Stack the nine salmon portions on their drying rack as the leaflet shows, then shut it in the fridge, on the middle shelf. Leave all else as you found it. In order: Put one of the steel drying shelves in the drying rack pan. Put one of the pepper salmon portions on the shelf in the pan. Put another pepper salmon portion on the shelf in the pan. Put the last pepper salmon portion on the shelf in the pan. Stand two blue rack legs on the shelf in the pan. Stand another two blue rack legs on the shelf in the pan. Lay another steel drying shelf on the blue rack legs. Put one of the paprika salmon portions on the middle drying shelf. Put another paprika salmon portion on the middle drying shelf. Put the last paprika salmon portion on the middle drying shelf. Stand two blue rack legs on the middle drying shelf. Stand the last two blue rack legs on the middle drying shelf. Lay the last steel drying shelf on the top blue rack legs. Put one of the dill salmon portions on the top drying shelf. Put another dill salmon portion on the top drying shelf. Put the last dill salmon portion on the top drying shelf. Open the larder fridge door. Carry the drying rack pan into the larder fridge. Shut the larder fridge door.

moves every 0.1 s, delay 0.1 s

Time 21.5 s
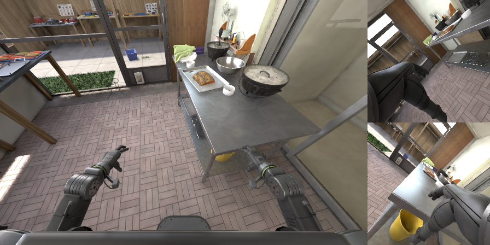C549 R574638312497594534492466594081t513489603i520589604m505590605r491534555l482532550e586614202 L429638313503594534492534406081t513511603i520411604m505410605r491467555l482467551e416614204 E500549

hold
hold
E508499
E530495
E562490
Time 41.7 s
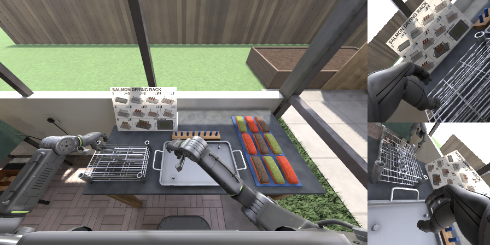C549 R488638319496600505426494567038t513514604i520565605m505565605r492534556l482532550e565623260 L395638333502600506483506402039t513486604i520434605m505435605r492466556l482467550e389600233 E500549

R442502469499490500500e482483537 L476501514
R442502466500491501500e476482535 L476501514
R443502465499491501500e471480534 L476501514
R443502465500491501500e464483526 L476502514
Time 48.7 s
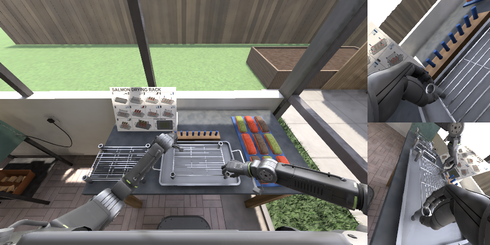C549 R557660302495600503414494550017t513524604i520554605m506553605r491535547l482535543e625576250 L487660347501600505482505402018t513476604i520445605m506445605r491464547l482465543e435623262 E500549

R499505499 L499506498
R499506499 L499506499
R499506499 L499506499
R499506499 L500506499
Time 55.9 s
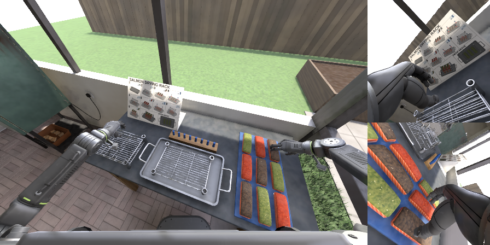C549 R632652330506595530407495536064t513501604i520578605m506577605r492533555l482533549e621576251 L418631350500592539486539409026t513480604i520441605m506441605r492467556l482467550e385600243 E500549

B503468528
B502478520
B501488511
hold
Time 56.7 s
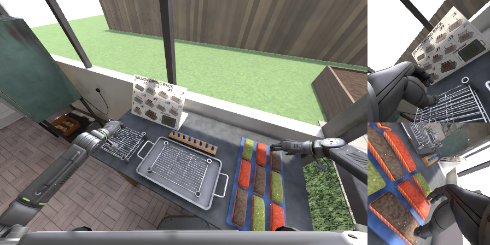C549 R633652329507595530407495536064t513501604i520578605m506577605r492533555l482533549e625575252 L418631349501592539486539409026t513480604i520441605m506441605r492467556l482467550e389600241 E500549

hold
hold
hold
hold
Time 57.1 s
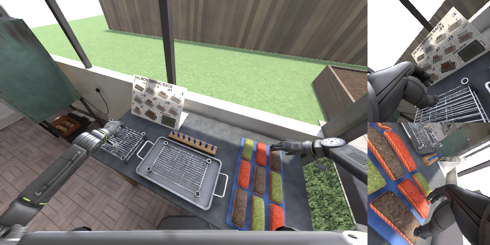C549 R632652329506595530407495536064t513501604i520578605m506577605r492533555l482533549e624575252 L418631349501592539486539409026t513480604i520441605m506441605r492467556l482467550e388600241 E500549

R504515493500501500500
R509531489500502500500
R508541489
R504539494
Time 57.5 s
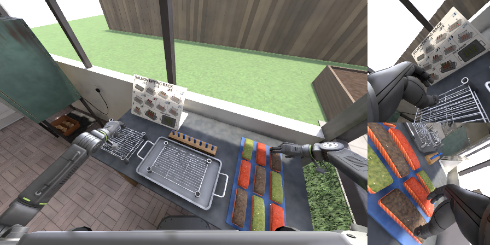C549 R634658327507595530407495538064t513501604i520578605m506577605r492533555l482533549e623578253 L418631349501592539486539409026t513480604i520441605m506441605r492467556l482467550e388600241 E500549

R501526497500501499500
R499512499
hold
Rt500503500i500497500m500497500
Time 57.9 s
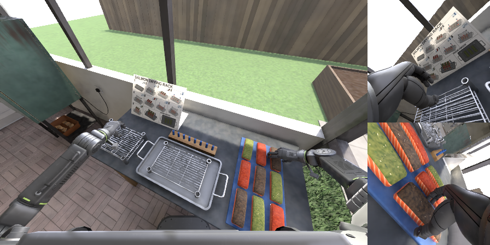C549 R635667326507595529408495538064t513501604i520578605m506577605r492533555l482533549e618586257 L418631349501592539486539409026t513480604i520441605m506441605r492467556l482467550e388600241 E500549

Rt500509500i500491500m500491500
Rt500513500i500487500m500488500
Rt500512500i500489500m500489500
Rt500503500i500499500m500499500
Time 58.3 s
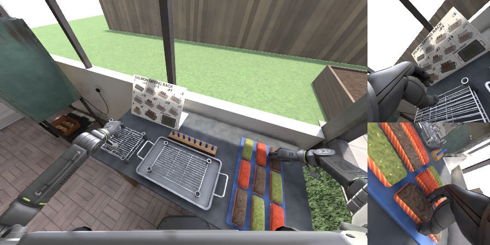C549 R635667327507595529408495539046t513510605i520568605m506568605r492533555l482533549e618586257 L418631349501592539486539409026t513480604i520441605m506441605r492467556l482467550e388600241 E500549

Rt500507499i499498499m499499499r500501498l500500499
Rt501514498i499496499m499496498r500500497l500500498
Ri499494500m500495499
R499496499t501515498i499490500m500491499r500500498l501500498
R497481499i499490499r500500498l501500498
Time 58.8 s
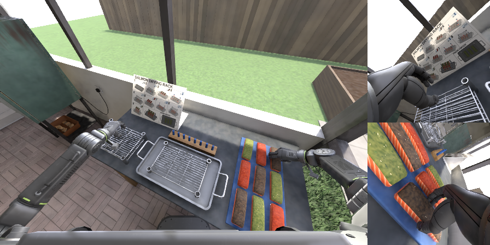C549 R635667327508595529408495539043t513512604i520568605m505568605r492533553l482533548e618586257 L418631349501592539486539409026t513480604i520441605m506441605r492467556l482467550e388600241 E500549

R491466498r500500498
R476464494t500515498r500500498l500500498
R460471490t500516498i500492499r500500498l500500498
R446482488
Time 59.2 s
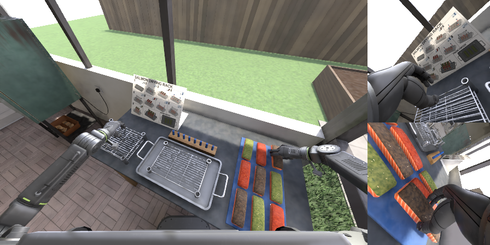C549 R630658326508595529408496539042t513511604i520566605m505566605r492533550l482533545e623578251 L418631349501592539486539409026t513480604i520441605m506441605r492467556l482467550e388600241 E500549

R438489487500501501500r500501498l500501498
R433494487e506480491
R432495486e504485496
R432495486
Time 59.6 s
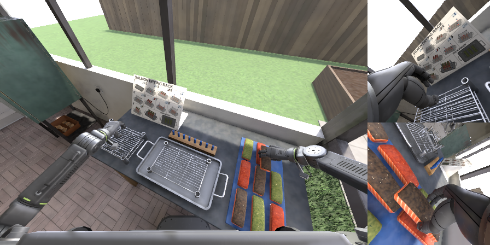C549 R609655322509595529408496540042t512512604i520566605m505566605r492534548l482534543e628569244 L418631349501592539486539409026t513480604i520441605m506441605r492467556l482467550e388600241 E500549

R432495486500500501500r500501499l500501500
R433495487
R434495488500501501500
R434495489
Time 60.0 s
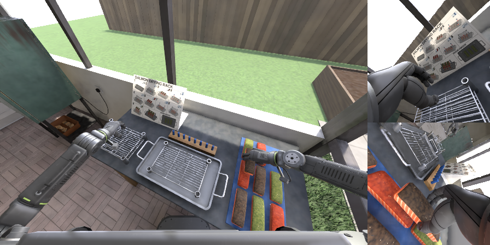C549 R586654318509595529408496540042t512512605i520566605m505566605r492535547l482535543e628566244 L418631349501592539486539409026t513480604i520441605m506441605r492467556l482467550e388600241 E500549

R432495491t502516497r499501499
R432496494
R432496497
R434497501501501500500
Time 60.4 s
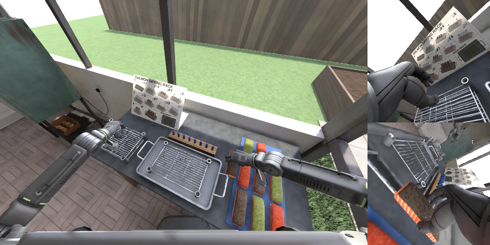C549 R563653315508596528409496540042t513512604i520566605m505566605r491536547l482535543e626573248 L418631349501592539486539409026t513480604i520441605m506441605r492467556l482467550e388600241 E500549

R434498503
R433498505
R433499505
R433498506
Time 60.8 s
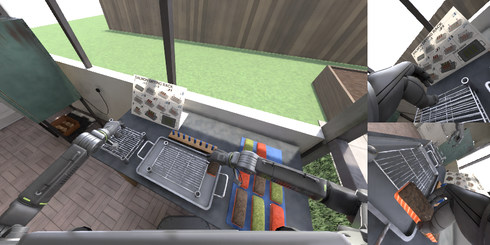C549 R539652316509595528409496541042t513512604i520566605m505566605r491536547l482535543e618590254 L418631349501592539486539409026t513480604i520441605m506441605r492467556l482467550e388600241 E500549

R433499506
R432499505e449536526
R433499505e446532526
R433498504t500516498i499492499e444527524
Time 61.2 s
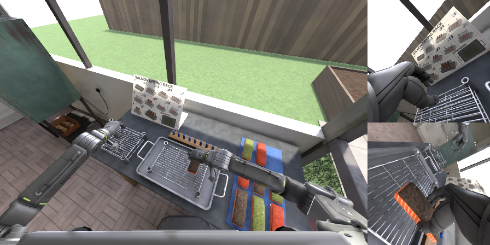C549 R515653319509595529409496541042t513512604i520566605m505566605r491536547l482535543e601605263 L418631349501592539486539409026t513480604i520441605m506441605r492467556l482467550e389600241 E500549

R433498505e442523522
R435500505
R438503506
R447510507
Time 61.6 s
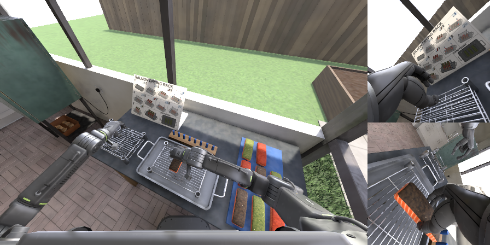C549 R492653321509595528409496541042t512512605i520566605m505566605r491536547l482535543e581614271 L418631349501592539486539409026t513480604i520441605m506441605r492467556l482467550e389600241 E500549

R457517509
R474515507
hold
hold
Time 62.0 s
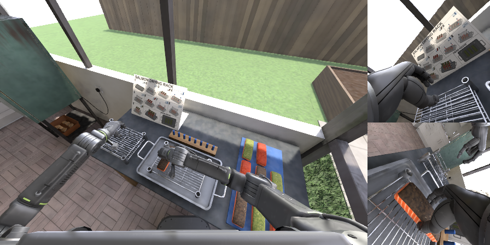C549 R478658324509595528409496541042t512512605i520566605m505566605r491536547l482535543e565617274 L419631349501592539486539409026t513480604i520441605m506441605r492467556l482467550e389600240 E500549

hold
hold
hold
hold
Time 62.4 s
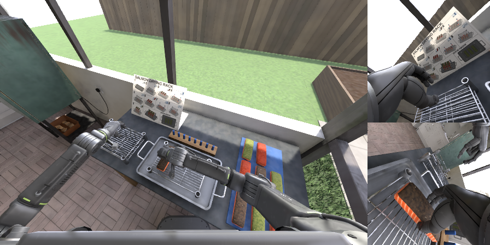C549 R478658325508595529409496541042t512512605i520566605m505566605r491536547l482535543e564617274 L419631349501592539486539409026t513480604i520441605m506441605r492467556l482467550e389600241 E500549

hold
R502500499
hold
hold
hold
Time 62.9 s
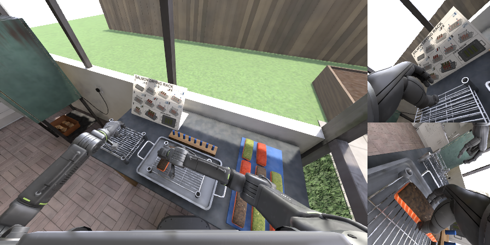C549 R478659325508595529409496541042t512512605i520566605m505566605r491536547l482535543e564617274 L419631349501592539486539409026t513480604i520441605m506441605r492467556l482467550e389600241 E500549

R501503500501500500500
R502508499
R502512499501500501500
R502513499t500512499i499494500m500495499
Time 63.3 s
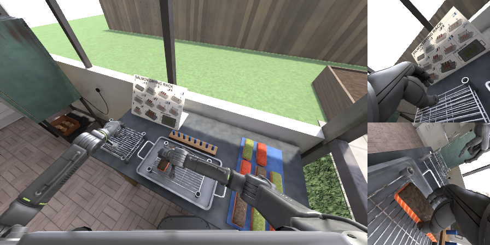C549 R478660325508595529409495541042t512512605i520566605m505566605r491536547l482535543e564617274 L419631349501592539486539409026t513480604i520441605m506441605r492467556l482467550e389600241 E500549

Rt500504500i500498500m500498500
R501503499t500499500i500501500m500501500
Rt500499500m500501500
Rt500499500i500502500m500502500
Rt500498500i500502500m500502500
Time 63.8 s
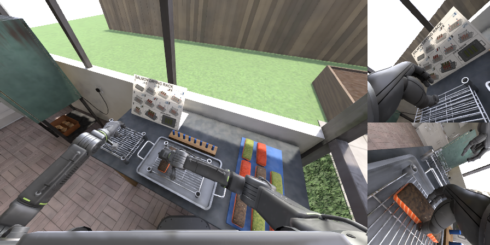C549 R478663325508595530409495541046t512509605i520568605m505568606r491536547l482535543e564618273 L419631349501592539486539409026t513480604i520441605m506441605r492467556l482467550e389600241 E500549

Rt500496500i500505500m500505500r500499501l500499501
Ri500503500l500500502
Rt500498500i500502500r500500504l500499503
Rr500499503l501497503
R501497499t501497500i500504500m500504500r500499506l501498504
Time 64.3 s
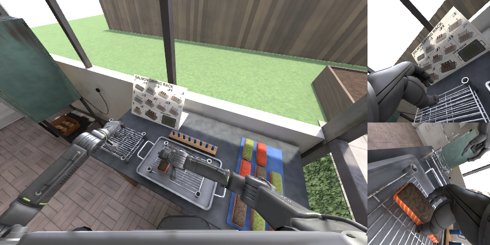C549 R478663325508595530409495541054t512506605i520572606m505572606r491535549l481535545e564618273 L419631349501592539486539409026t513480604i520441605m506441605r492467556l482467550e389600241 E500549

R502482499t501495500i500506500m500505500
R506468498r500500504l500500502
R519466494499500501500l500500501
R535475490497500501500l500500501
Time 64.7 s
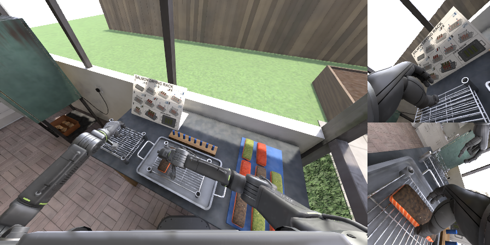C549 R479658325508595530409494541063t513502605i520577606m505577606r491534554l482533549e565617274 L419631349501592539486539409026t513480604i520441605m506441605r492467556l482467550e389600241 E500549

R550486486496500501500
R559494483496500502500
R564498482495500502500
R565499482495500502500e561477479
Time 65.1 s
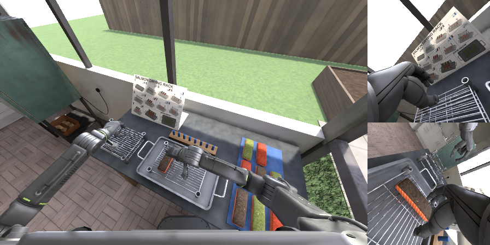C549 R493652321506596527409494541064t513501605i520578606m505577606r491534555l482533550e580614270 L419631349501592539486539409026t513480604i520441605m506441605r492467556l482467550e389600241 E500549

R565500482495501501500e560471478
R565500482495501502500e558467476
R566500482495501502500
R566500482495500502500
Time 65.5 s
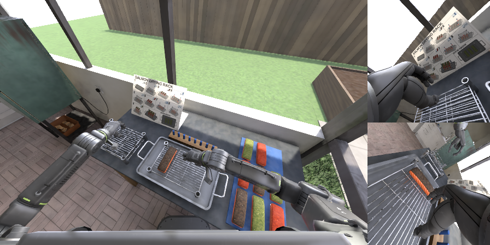C549 R515652314504598521410494542064t513501605i520578606m505577606r491534555l482533550e601606262 L418631349501592539486539409026t513480604i520441605m506441605r492467556l482467550e389600241 E500549

R566500482495500502500
R565500482495500502500
R565501484495500502500
R565501485494500502500
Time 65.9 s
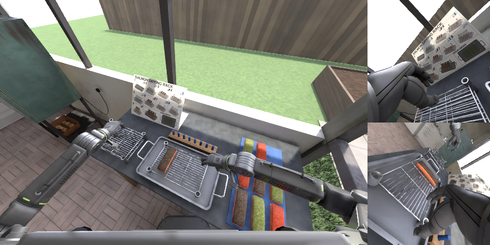C549 R538651308501599516410494542064t513501605i520578606m505577606r491534555l482533550e618589253 L418631349501592539486539409026t513480604i520441605m506441605r492467556l482467550e388600241 E500549

R566502487494501502500
R567502489493501503500
R567503491493501503500
R566503493493501503500
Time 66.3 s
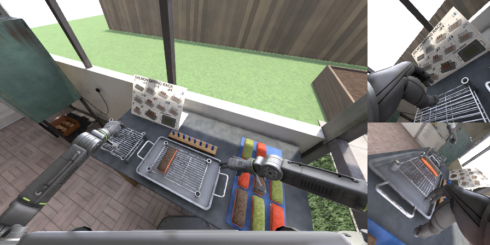C549 R561652303498600509410495543064t513501605i520578606m505577606r491534555l482533550e627571246 L418631349501592539486539409026t513480604i520441605m506441605r492467556l482467550e388600241 E500549

R566503494493501503500
R565502494493501504500
R565502493494501504500
R561502493495500504500
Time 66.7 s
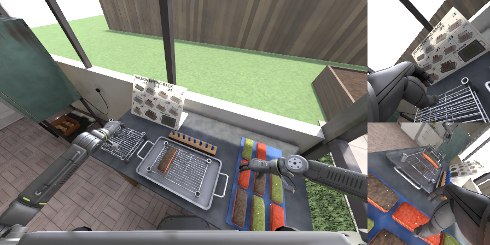C549 R584653301495600500411495545064t513501605i520578606m505577606r491534555l482533550e629562241 L418631350501592539486539409026t513480604i520441605m506441605r492467556l482467550e388600241 E500549

R542501495496500503500
R521500497498500501500
hold
hold
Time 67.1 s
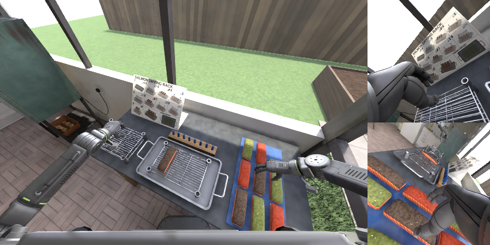C549 R600654299490599495411494545064t513501605i520578606m505577606r491534555l482533550e629561241 L418631350501592539486539409026t513480604i520441605m506441605r492467556l482467550e388600241 E500549

hold
hold
hold
hold
R499500499
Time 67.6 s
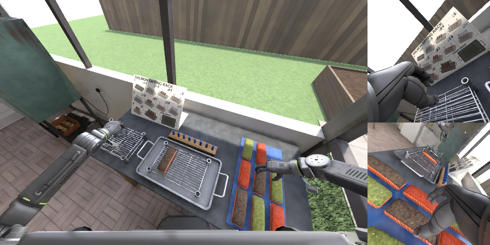C549 R600654299491599495411494545064t513501605i520578606m505577606r491534555l482533550e630561240 L418631350501592539486539409026t513480604i520441605m506441605r492467556l482467550e388600241 E500549

hold
hold
R499499499
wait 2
R499512498500499500500
R499525498500498500500
R499534498499497500500
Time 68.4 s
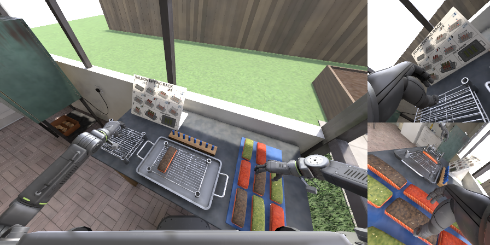C549 R600656299491599495411494545064t513501605i520578606m505577606r491534555l482533550e630561241 L418631350501592539486539409026t513480604i520441605m506441605r492467556l482467550e388600241 E500549

R500534498
R500523498500498499500
R499511498
hold
